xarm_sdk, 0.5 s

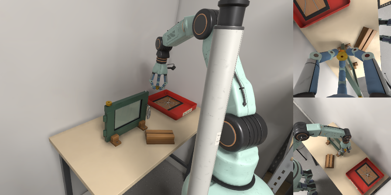R 535 -59 1014, 0 1 -100, -82 57 0, 23, tips 0 -20 146, 18 10 146, -17 10 146. Base. Camera -270 519 1450, 75 -47 -46, -48 -87 11
arm.set_servo_cartesian([535.0, -59.4, 1014.1, 179.8, 0.2, -124.9])
arm.set_gripper_position(140)
arm.move_thumb(0.0, -19.5, 146.1)
arm.move_index(17.8, 10.0, 146.1)
arm.move_middle(-16.5, 9.9, 146.2)
base.move(0.0, 0.0, 0.0)

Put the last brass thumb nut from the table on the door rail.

arm.set_servo_cartesian([534.4, 15.0, 1029.8, 179.8, 0.1, -102.1])
arm.set_gripper_position(52)
arm.move_thumb(0.0, -9.5, 141.8)
arm.move_index(4.9, 2.7, 139.6)
arm.move_middle(-3.2, 2.1, 139.2)
